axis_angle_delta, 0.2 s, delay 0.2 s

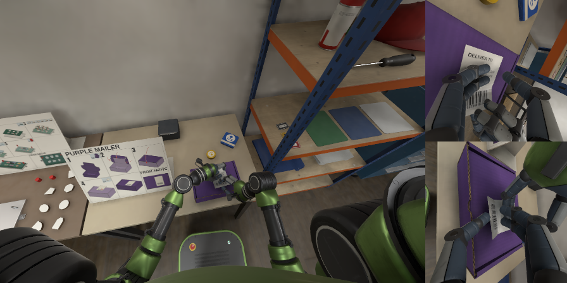R 362 -86 104, 54 57 -62, 71 9 70, 16, tips 0 -18 146, 12 15 147, -12 15 146. L 430 -83 100, 31 -56 -77, 35 -68 64, 21, tips 0 20 145, 12 -19 146, -12 -18 146. Base. Head -6 56. Camera 102 -7 862, 56 -6 -83, -10 -99 0

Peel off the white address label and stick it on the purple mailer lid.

right position: -1.8 -0.3 0.2; rotation: 0.19 0.85 0.49 0.3; gripper: 1.4; thumb: 0.0 0.2 -0.2; index: 0.0 0.0 0.0; middle: 0.0 0.0 0.0
left position: 0.0 0.1 -0.7; rotation: 0.98 -0.09 -0.18 0.2; gripper: 3.6; thumb: 0.0 0.0 0.0; index: 0.0 -1.2 0.3; middle: 0.0 -1.8 0.3
base: 0.0 0.0 0.0
